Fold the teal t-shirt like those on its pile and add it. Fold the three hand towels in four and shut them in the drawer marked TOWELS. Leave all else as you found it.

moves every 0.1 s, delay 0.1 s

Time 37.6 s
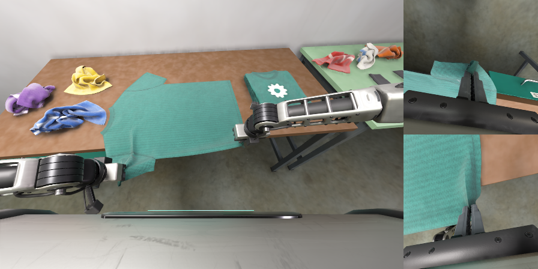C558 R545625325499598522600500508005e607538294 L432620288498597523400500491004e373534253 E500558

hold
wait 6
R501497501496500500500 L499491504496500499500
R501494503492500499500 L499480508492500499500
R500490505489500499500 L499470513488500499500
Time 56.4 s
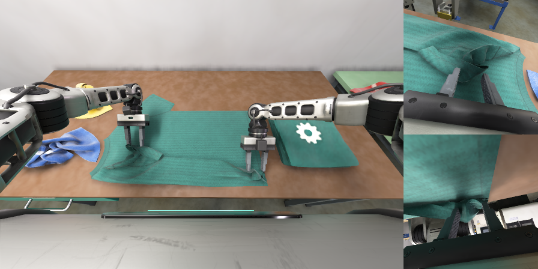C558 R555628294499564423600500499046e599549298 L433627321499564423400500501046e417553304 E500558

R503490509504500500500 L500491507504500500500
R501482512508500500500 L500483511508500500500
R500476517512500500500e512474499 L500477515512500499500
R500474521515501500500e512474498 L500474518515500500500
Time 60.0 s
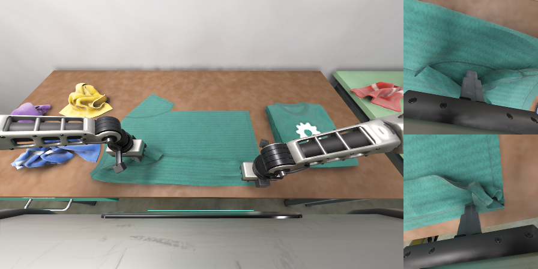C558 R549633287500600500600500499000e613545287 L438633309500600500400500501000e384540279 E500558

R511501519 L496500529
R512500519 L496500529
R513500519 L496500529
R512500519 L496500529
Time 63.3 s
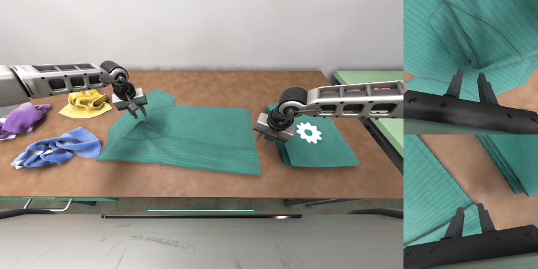C558 R562619318500600500586500448028e617531285 L434620355499600505406500465030e398537297 E500558

R497501497500519500500 L501500498499487500503
R498502497500518500500 L501500499499488500500
R498502497500518500504 L501500499499488499500
R497502497500519500500 L501500499499487499500
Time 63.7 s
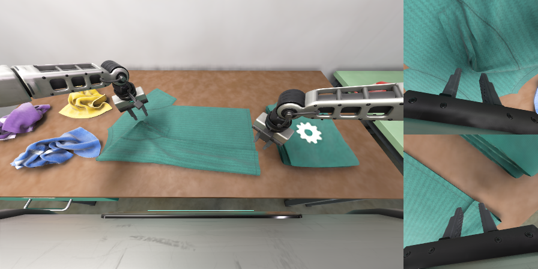C558 R561620317500600500568500427032e617532285 L435620354499600503415500448038e399537297 E500558

R497502497500519500503e499501501 L501500499499487499505
R498502497500519500500 L501500499499487499500
R498502498500518500500 L500500499499487500500
R498504498500518500500 L500502498499487500500
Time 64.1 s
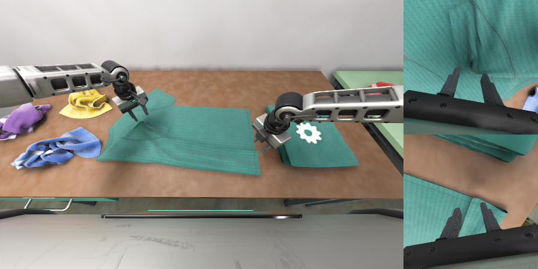C558 R560621316500600500545500411039e617533285 L435620354500600502427501432043e399538297 E500558

R498506498500519500500 L500504499499487500500
R498510497499519500500 L500511499499487500500
R498514498499518500500 L500517499500487500500
R498517498499516500500 L500520499500488500500
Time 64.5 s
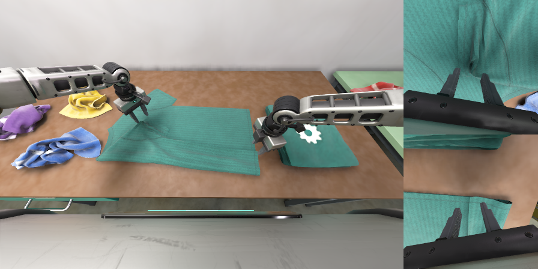C558 R559623315500600499519499402039e616536286 L435622353499600500441500419043e400539297 E500558

R498517498499514500500 L500520499500490500500
R499514499499512500500 L500517500500492500500
R500510500499508500500 L500513500500494500500
R500506500500504500500e498501502 L500506500
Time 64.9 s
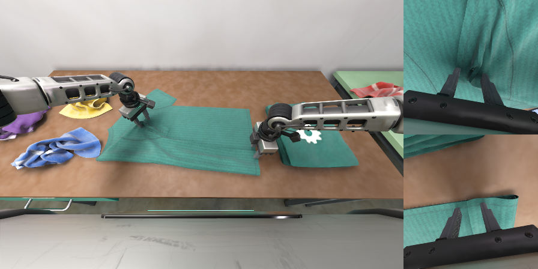C558 R558630314500600497497497400039e614540287 L435631353499600500454499411043e402543298 E500558

Re498497503
L500500500
hold
L500500500500500500491
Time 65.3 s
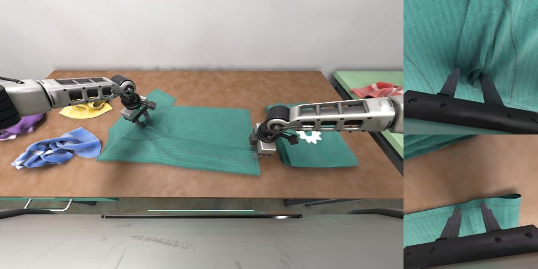C558 R558632314500600497493497400039e614540288 L435632353499600500457499410043e402544298 E500558

L500501499
L499503498500500500489
hold
hold
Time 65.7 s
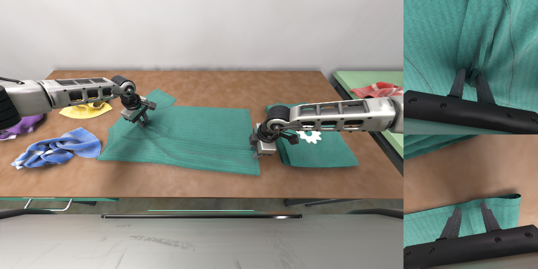C558 R558632314500600497494497400039e614540288 L435633353499600500457499410022e402545298 E500558

hold
hold
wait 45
L500500500500500500490
hold
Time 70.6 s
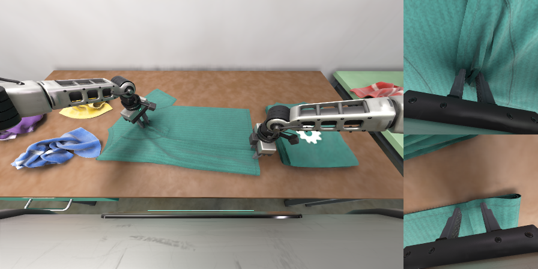C558 R558632314500600497494497400039e614540288 L435633353499600500457499410020e402545298 E500558

hold
hold
L500500500500500500494
L500500500500500500494
hold
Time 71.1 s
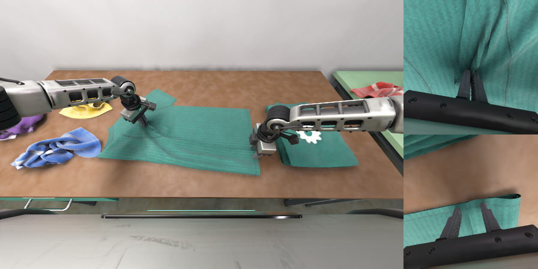C558 R558632314500600497494497400039e614540288 L435633353499600500457499410005e402545298 E500558

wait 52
R500501500
hold
R500501500
R500501500
hold
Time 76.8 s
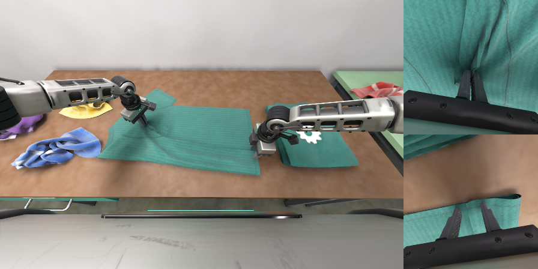C558 R558632314500600497494497400039e614540288 L435633352499600500457499410005e402545298 E500558

R500501500
hold
R500501500
R500501500
R500501499500500500496
